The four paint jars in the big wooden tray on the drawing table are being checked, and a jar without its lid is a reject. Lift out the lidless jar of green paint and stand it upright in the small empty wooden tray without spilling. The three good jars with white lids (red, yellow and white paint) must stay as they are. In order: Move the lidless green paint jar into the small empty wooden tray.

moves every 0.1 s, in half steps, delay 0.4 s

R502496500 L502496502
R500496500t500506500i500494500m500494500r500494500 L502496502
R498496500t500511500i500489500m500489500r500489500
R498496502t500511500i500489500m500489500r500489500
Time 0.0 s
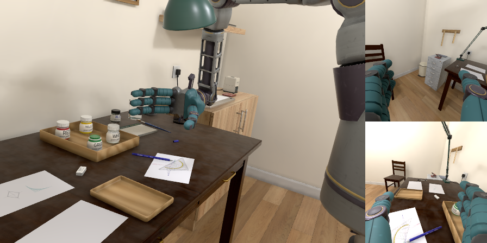C516 R491570514448508415415490551202t500381732i537616735m500616735r463616735e536457552 L583561293402507482481489598202t500620732i537383734m500383734r463383734e691447293

Rt500509499i500489499m500489499r500489499
Rt500507499i500489499m500489499r500489499
Rt500506500i500489500m500489500r500489500
Rt500506500i500488500m500488500r500488500
Rt500508500i500487500m500487500r500487500
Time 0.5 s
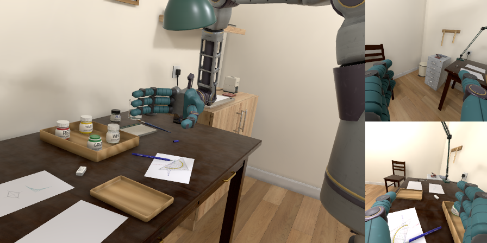C516 R490570514448508415414490551185t500392732i537605735m500605735r463605735e535457552 L583561293402507482481489598202t500620732i537383734m500383734r463383734e691447293

Rt500508500i500488500m500488500r500488500
R504494499t500509500i500488500m500488500r500488500
Rt500509499i500487500m500487500r500487500
R504494501t500510499i500488500m500488500r500488500
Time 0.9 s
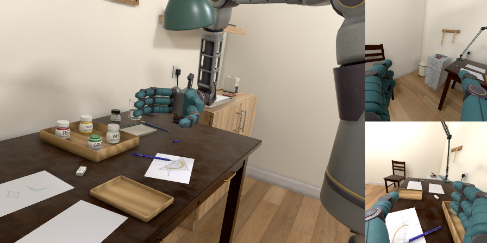C516 R490570514448508415415490551163t500399732i537590735m500590735r463590735e535457552 L583561293402507482481489598202t500620732i537383734m500383734r463383734e691447293

Rt500511499i500488500m500488500r500488500
R502496502t500511500i500488500m500488500r500488500
Rt500511500i500488500m500488500r500488500
Rt500512500i500488500m500488500r500488500
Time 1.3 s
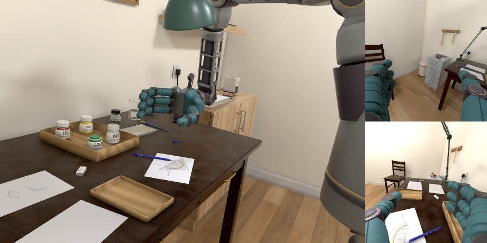C516 R490570514448508415415490551137t500409732i537575734m500575734r463575734e535457552 L583561293402507482481489598202t500620732i537383734m500383734r463383734e691447293

R500498498t500512500i500488500m500488500r500488500
R491500497501500496500t500511500i500495500m500495500r500495500e498496498
R483504495505498491500t500512500i500495500m500495500r500495500e500480498
R474506492508498489500t500512500i500496500m500496500r500496500e497472496
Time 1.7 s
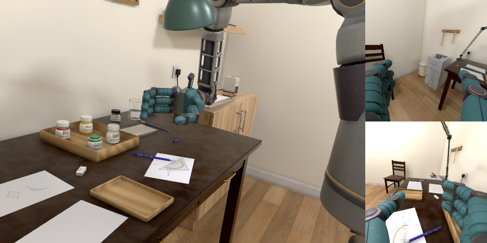C516 R490569514448508415415490551111t500421732i537561734m500561734r463561734e535457552 L583561293402507482481489598202t500620732i537383734m500383734r463383734e691447293

R466508489512498486500t500512500e495462493
R456508489513498482500t500512500e494454491
R452510491517500479500t500503500i500497500m500497500r500497500e499446492
R446508492521502478500i500499500m500499500r500499500e496440488
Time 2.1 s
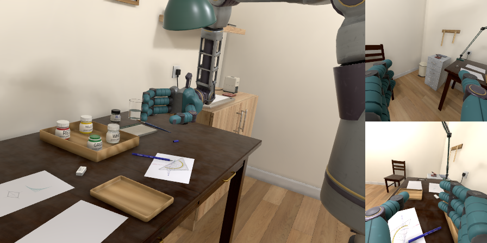C516 R487571513449512415414492550090t500435732i537553734m500553734r463553734e535454552 L583561293402507482481489598202t500620732i537383734m500383734r463383734e691447293

R441504497523504478500t500503500e498432486
R435500500525506478500t500508499i500497499m500497499r500497499e500432486
R434496506525508478500t500501500i500501500m500501500r500501500e501430484
R433490511525510480500t500501500e501430480
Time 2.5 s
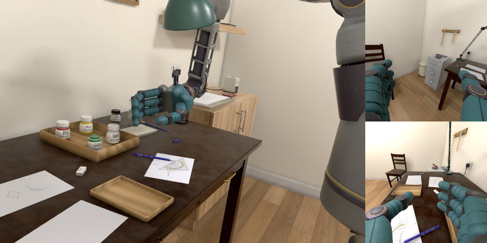C516 R478574511453526416413500549076t500445732i537549735m500549735r463549735e535444551 L583561293402507482481489598202t500620732i537383734m500383734r463383734e691447293

R433484515526512484500e503432479
R436480516526514488500e505436481
R440476518525514490500e505442481
R444472517521514493500e505450483
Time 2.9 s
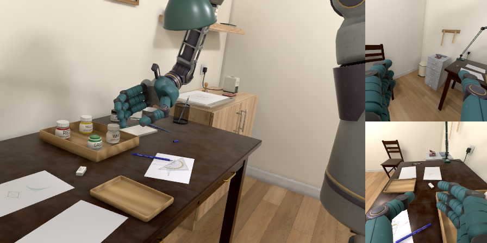C516 R463576511456547423415506552071t500448731i537548734m500548734r463548734e535431547 L583561293402507482481489598202t500620732i537383734m500383734r463383734e691447293

R452474516517512495500e503458483
R462476514515510496500e504466485
R473478510512508498500e502476489
R483482507506506501500e503484493
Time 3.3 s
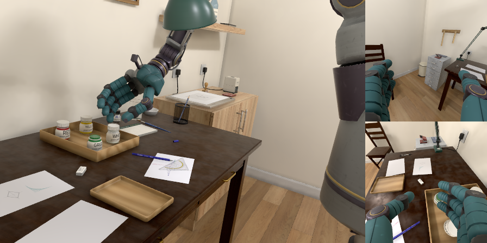C516 R449574515455563437421505561074t500447732i537549734m500549734r463549734e536419543 L583561293402507482481489598202t500620732i537383734m500383734r463383734e691447293

R493490505504504501500e502494500
R500496502
hold
hold
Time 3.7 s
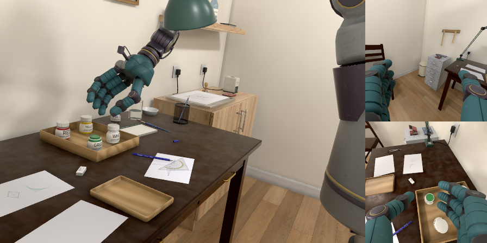C516 R441570518453570446425501566074t500447732i537549734m500549734r463549734e536413541 L583561293402507482481489598202t500620732i537383734m500383734r463383734e691447293

R502502500
R500512498
R495530493498500500500
R490548489
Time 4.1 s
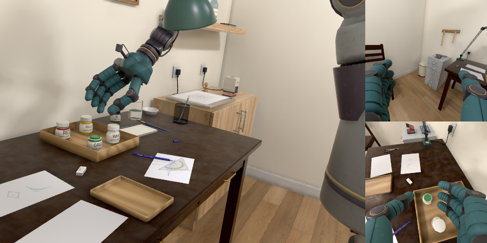C516 R440569518453571448426500567074t500447732i537549734m500549734r463549734e536413541 L583561293402507482481489598202t500620732i537383734m500383734r463383734e691447293

R490560489
R493562491
R495560493500502502500
R497554496
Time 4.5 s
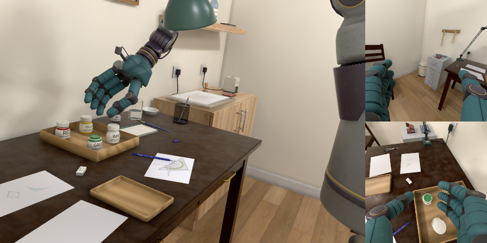C516 R439574517453571447426501567074t500447732i537549734m500549734r463549734e534419542 L583561293402507482481489598202t500620732i537383734m500383734r463383734e691447293

R502544500
R502532502
R502516502
R502504502
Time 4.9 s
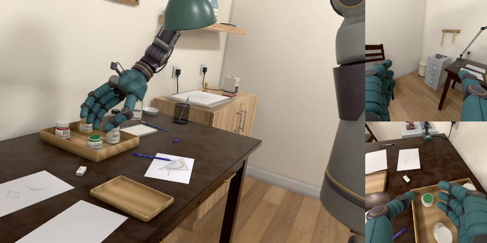C516 R437589515453570446425501567074t500447732i537549734m500549734r463549734e531432544 L583561293402507482481489598202t500620732i537383734m500383734r463383734e691446293

hold
hold
R502496500
hold
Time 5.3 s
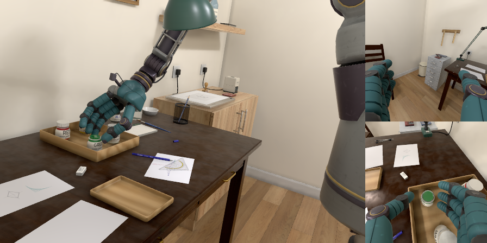C516 R437595515452570447426500567074t500447732i537549734m500549734r463549734e531437545 L583561293402507482481489598202t500620732i537383734m500383734r463383734e691446293

Rt500513500m500492500
Rt500512502m500490499
Rt500512501m500487497
Rt500512501m500487497
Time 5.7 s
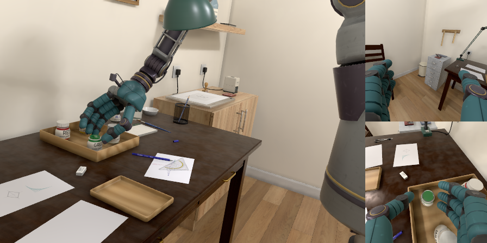C516 R437595515452570447426500567074t500447732i537549734m500549734r463549734e531436545 L583561293402507482481489598202t500620732i537383734m500383734r463383734e691447293

Rt500514499m500487496
Rt500515499m500487496
Rt500515498m500487496
Rt500515498m500487496
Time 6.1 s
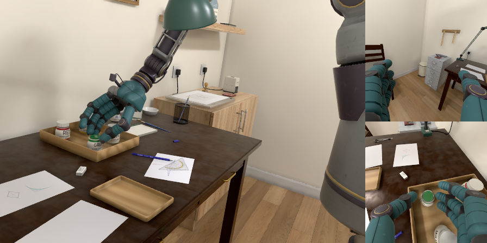C516 R437595515452570447426500567051t500459733i537549734m500538733r463549734e531436545 L583561293402507482481489598202t500620732i537383734m500383734r463383734e691447293

Rt500516497
Rt500517496
Rm500485495
Rt500514496m500483494
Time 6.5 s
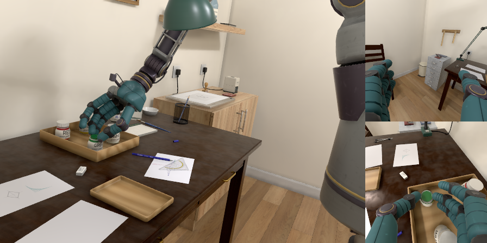C516 R437595515452570447426500567034t500470733i537549734m500532731r463549734e531436545 L583561293402507482481489598202t500620732i537383734m500383734r463383734e691447293

Rm500481494
hold
R504494501
R504488501
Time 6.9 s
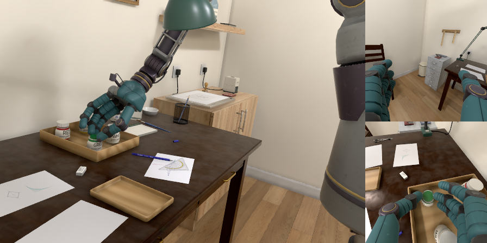C516 R437595515452570447426500567033t500475733i537549734m500536732r463549734e531436545 L583561293402507482481489598202t500620732i537383734m500383734r463383734e691447293

R504472497
R503454493500498500500
R511440478500492500500
R518436461500486500500
